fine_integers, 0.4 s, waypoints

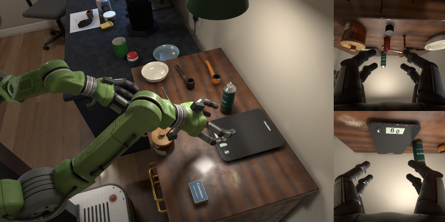R 644 -77 158, 80 7 -60, -9 100 0, 84, tips 18 -50 146, 18 50 147, -18 50 146, -18 -50 146. L 424 111 137, 75 0 -66, 0 100 0, 58, tips 18 37 147, 18 -37 146, -18 -37 146, -18 36 146. Camera 439 -445 722, 10 63 -77, 96 -25 -8
64398,-7735,15823,-1017,22149,524,8446,1848,-5046,14612,1842,5000,14655,-1842,4995,14648,-1842,-4993,14629,42356,11128,13697,-37,22916,21,5838,1845,3727,14690,1842,-3711,14644,-1842,-3663,14643,-1842,3629,14609

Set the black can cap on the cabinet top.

done
